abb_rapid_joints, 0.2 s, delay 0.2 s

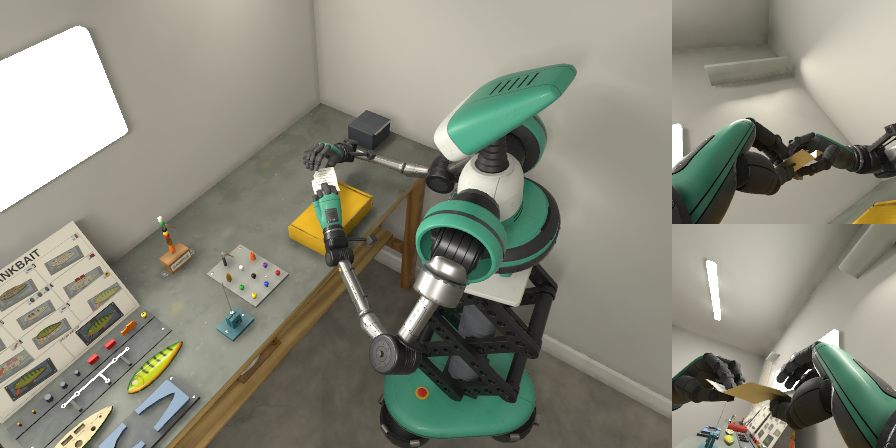R joints 38 8 -8 65 128 -79 -77, 549 -37 177, -4 99 -16, 21 16 96, 22, tips 15 29 125, 21 66 125, 4 65 125, -12 66 122, -27 67 109. L joints 17 41 -37 113 19 20 20, 489 15 164, 63 -73 -25, -15 20 -97, 0, tips 15 -42 124, 24 -52 125, 5 -52 125, -10 -43 56, -22 -42 51. Torso joints 244. Base. Camera -87 992 1230, 34 -59 -73, -89 -46 -4
T_ROB_R: MoveAbsJ [37.8,8.4,-7.8,64.6,128.0,-79.3,-76.5], vmax, fine, tool0;
T_ROB_R: g_MoveTo 21.6;
T_ROB_R: Set_thumb [15.1,28.7,124.6];
T_ROB_R: Set_index [20.7,65.6,124.9];
T_ROB_R: Set_middle [4.2,64.9,124.9];
T_ROB_R: Set_ring [-12.2,65.8,121.6];
T_ROB_R: Set_little [-27.3,67.5,108.8];
T_ROB_L: MoveAbsJ [16.7,40.7,-37.1,113.2,18.8,20.5,19.7], vmax, fine, tool0;
T_ROB_L: g_MoveTo 0.0;
T_ROB_L: Set_thumb [14.7,-42.1,123.8];
T_ROB_L: Set_index [23.7,-52.3,125.2];
T_ROB_L: Set_middle [5.3,-52.3,125.4];
T_ROB_L: Set_ring [-10.3,-43.0,55.8];
T_ROB_L: Set_little [-21.9,-41.6,51.0];
Set_torso [244.2];
Set_base [0.0,0.0,0.0];

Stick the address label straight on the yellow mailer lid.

T_ROB_R: MoveAbsJ [42.4,10.1,-7.2,58.1,127.8,-81.8,-76.6], vmax, fine, tool0;
T_ROB_R: g_MoveTo 21.0;
T_ROB_R: Set_thumb [15.0,29.4,124.5];
T_ROB_R: Set_index [20.7,65.7,124.9];
T_ROB_R: Set_middle [4.2,65.0,124.8];
T_ROB_R: Set_ring [-12.2,65.9,121.6];
T_ROB_R: Set_little [-27.2,67.5,108.8];
T_ROB_L: Set_thumb [17.1,-59.8,116.0];
T_ROB_L: Set_index [21.8,-42.9,121.4];
T_ROB_L: Set_middle [5.1,-42.5,120.3];
T_ROB_L: Set_ring [-10.6,-43.3,55.6];
T_ROB_L: Set_little [-21.2,-40.7,51.6];
